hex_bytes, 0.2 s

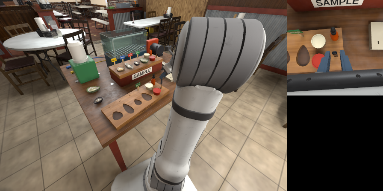R 121 373 583, -35 86 37, 73 1 68, 22. Base. Camera 498, 0 68 74, 100 0 0

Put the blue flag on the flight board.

8F586E6877B080587FCBC800800800
